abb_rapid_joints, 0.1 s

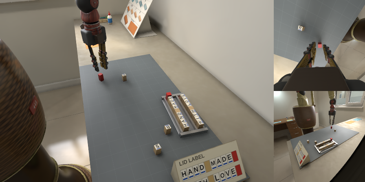R joints -39 25 48 92 -2 14 97, 398 297 101, 1 -1 -100, -83 -55 0, 28. Torso joints 413. Camera 443 -407 522, 14 75 -65, 98 -20 -2
MoveAbsJ [-39.1,25.4,47.9,92.0,-2.1,14.4,97.5], vmax, fine, tool0;
g_MoveTo 28.0;
Set_torso [413.2];

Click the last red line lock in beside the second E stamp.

MoveAbsJ [-39.8,26.5,48.3,91.4,0.0,13.6,95.8], vmax, fine, tool0;
